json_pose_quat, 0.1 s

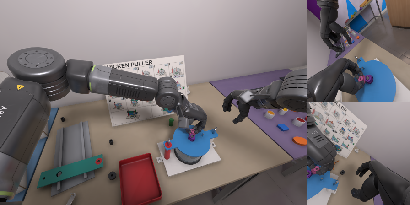R 442 -253 194, 5 1 -100, 98 17 5, 42, tips 15 18 124, 24 75 125, 6 75 126, -10 40 66, -21 39 59. L 412 -120 126, 2 -5 -100, -27 96 -5, 10, tips 16 -33 124, 24 -59 125, 6 -58 125, -10 -43 56, -22 -41 51. Base. Camera 86 5 546, 75 6 -66, 8 -100 0
{"right": {"position": [0.442, -0.253, 0.194], "rotation": [0.017, 0.646, 0.763, 0.018], "gripper": 0.042, "thumb": [0.015, 0.018, 0.124], "index": [0.024, 0.075, 0.125], "middle": [0.006, 0.075, 0.126], "ring": [-0.010, 0.040, 0.066], "little": [-0.021, 0.039, 0.059]}, "left": {"position": [0.412, -0.120, 0.126], "rotation": [0.004, -0.136, 0.990, -0.025], "gripper": 0.010, "thumb": [0.016, -0.033, 0.124], "index": [0.024, -0.059, 0.125], "middle": [0.006, -0.058, 0.125], "ring": [-0.010, -0.043, 0.056], "little": [-0.022, -0.041, 0.051]}, "base": [0.000, 0.000, 0.000]}

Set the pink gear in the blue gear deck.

{"right": {"thumb": [0.015, 0.019, 0.124], "middle": [0.006, 0.076, 0.126], "little": [-0.021, 0.040, 0.059]}, "left": {"position": [0.412, -0.120, 0.125], "gripper": 0.014, "thumb": [0.016, -0.032, 0.124], "index": [0.024, -0.060, 0.125], "middle": [0.006, -0.061, 0.125], "little": [-0.021, -0.041, 0.052]}}
